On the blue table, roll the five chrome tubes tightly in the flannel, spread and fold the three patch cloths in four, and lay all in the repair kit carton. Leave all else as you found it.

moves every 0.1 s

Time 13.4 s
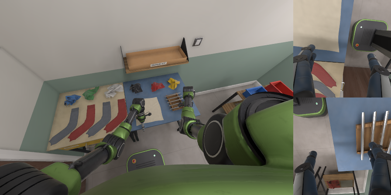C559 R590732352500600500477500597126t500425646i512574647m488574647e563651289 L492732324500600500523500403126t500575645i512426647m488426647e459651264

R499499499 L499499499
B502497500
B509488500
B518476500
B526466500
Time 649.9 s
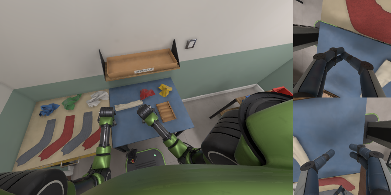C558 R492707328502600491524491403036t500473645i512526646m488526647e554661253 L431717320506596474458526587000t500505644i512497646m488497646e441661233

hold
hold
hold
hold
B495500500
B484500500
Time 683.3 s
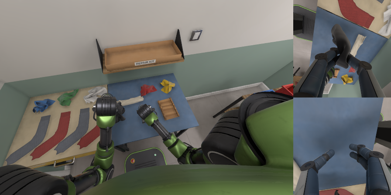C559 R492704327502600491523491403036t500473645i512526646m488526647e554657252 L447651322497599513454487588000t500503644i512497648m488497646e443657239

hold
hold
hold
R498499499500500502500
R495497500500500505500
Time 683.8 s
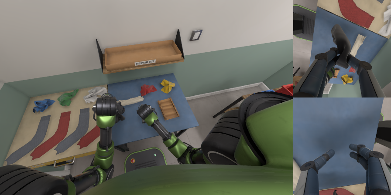C559 R492704327501600491523491403036t500473645i512526646m488526647e554657252 L447651322497599513454487588000t500503644i512497648m488497646e443657238

R491496501499501510500
R488495502498501513500
R485494502498501516500
R483493502498501518500
R483493502498501519500
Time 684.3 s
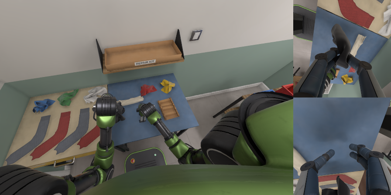C559 R485702328479597488523493403036t500473645i512526646m488526647e554657250 L447651322497599513454487588000t500503644i512497648m488497646e443657238

R483493502498501519500
R482494503498501518500
R482494503498501518500
R482494502498501519500
R482494502498501519500
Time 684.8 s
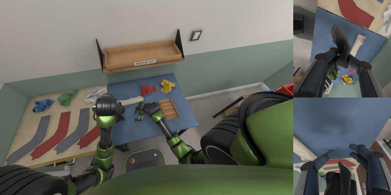C559 R477699329453587486524497403036t500473645i512526646m488526647e554657248 L447651322497599513454487588000t500503644i512497648m488497646e443657239

R483494502499502518500
R485494502499502516500
R488496501499501513500
R491497501499501510500
hold
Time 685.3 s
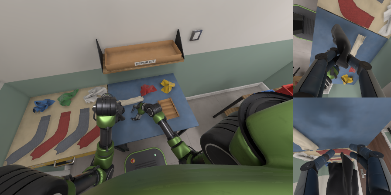C558 R468697331436575486521500402036t500473645i512526646m488526647e551657247 L445651323497599513455487588000t500503644i512497648m488497646e439658239

R498499500500500503500
hold
R500499499
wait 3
R500499498
hold
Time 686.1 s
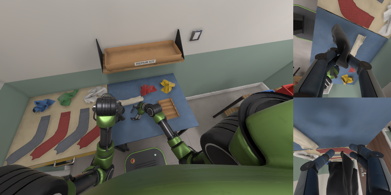C559 R470697330435574485522500402036t500473645i512526646m488526647e554657247 L447651322497599513454487588000t500503644i512497648m488497646e443657239

hold
hold
R498499498500503500500
R497498497500506500500
R496496495500510500500
R495494494500514500500
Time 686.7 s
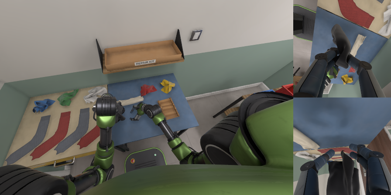C559 R469696330434575489516500401036t500473645i512526646m488526647e556657246 L447651322497599513454487588000t500503644i512497648m488497646e443657238

R493493492500517500500
R492492491500519500500
R491491492500519500500
R491492492500520500500
R491492492500520500500
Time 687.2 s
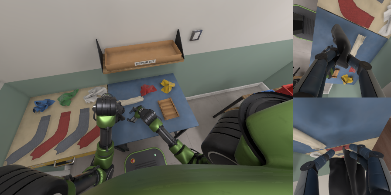C558 R463694328434575507488500401036t500473645i512526646m488526647e558656244 L445651323497599513455487588000t500503644i512497648m488497646e439658240

R491492492501520501500
R492492493501519501500
R492492493501517500500
R494493494500514500500
R495495495500511500500
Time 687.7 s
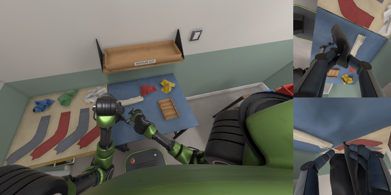C558 R460691325438574526462500408036t500473645i512526646m488526647e560656248 L445651323497599513455487588000t500503644i512497648m488497646e439658240

R498497497
hold
R500499499
hold
hold
R500502499t500493500i500507500m500507500
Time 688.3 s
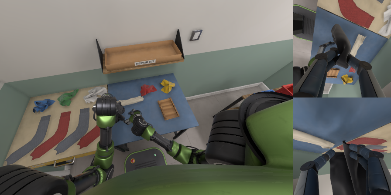C558 R459690325440574529457500410037t500473645i512526646m488526647e559657249 L445651323497599513455487588000t500503644i512497648m488497646e439658240

R500505498
R499510498
R498513497
R495515497
R492515497
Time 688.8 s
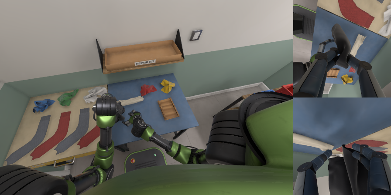C558 R458695324440574529457500410050t500466645i512533646m488533647e559657249 L445651323497599513455487588000t500503644i512497648m488497646e439658240

R488512498
R485507500
R484503502
R484501503
R487500503
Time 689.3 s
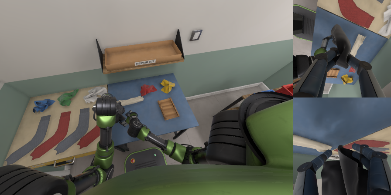C558 R452698325440574529457500410050t500466645i512533646m488533647e554657253 L445651323497599513455487588000t500503644i512497648m488497646e439658240

R491500502
R495500501
hold
hold
hold
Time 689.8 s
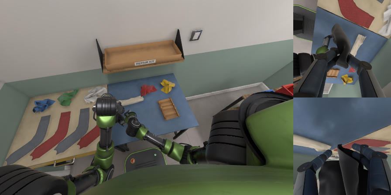C559 R452698325440574529458500409050t500466645i512533646m488533647e555657254 L447651322497599513454487588000t500503644i512497648m488497646e443657239

hold
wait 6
R501499500t500504500i500496500m500496500
Ri500495500m500495500
R501499501t500504500m500495500
Rt500504500i500495500m500495500
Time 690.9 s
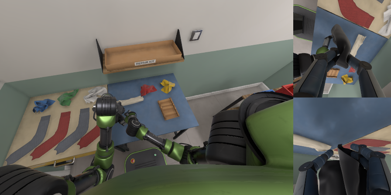C559 R453698325440574528458500409043t500469645i512529646m488529647e555657254 L447651322497599513454487588000t500503644i512497648m488497646e443657239

R501500501t500504500i500496500m500495500
R501500501t500504500i500496500m500495500
Rt500504500i500496500m500495500
R501499501t500504500i500496500m500495500
Rt500504500i500496500m500495500
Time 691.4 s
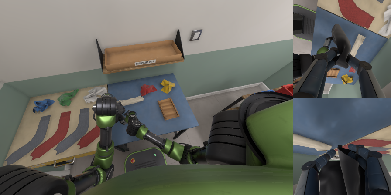C559 R453698326440574528458500409029t500476645i512523646m488522647e555657254 L447651322497599513454487588000t500503644i512497648m488497646e443657239

R501499501t500504500i500496500m500495500
Rt500504500i500496500m500495500
Rt500504500i500496500m500495500
Rt500504500i500496500m500495500
Rt500504500i500496500m500495500
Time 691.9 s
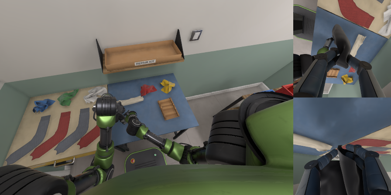C559 R453698327440574528458500409017t500481645i512517646m488515647e555657254 L447651322497599513454487588000t500503644i512497648m488497646e443657239

Rt500504500i500496500m500495500
Rt500504500i500496500m500495500
Rt500504500i500496500m500495500
Rt500504500i500496500m500495500
Rt500504500i500496500m500495500
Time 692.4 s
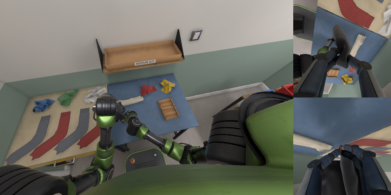C559 R453698327440574528458500409005t500487645i512511646m488508647e555657254 L447651322497599513454487588000t500503644i512497648m488497646e443657239

Rt500504500i500496500m500494500
Rt500504500i500496500m500494499
Rt500504500i500495500m500494499
Rt500504500i500495500m500496500
Rt500505500i500495500
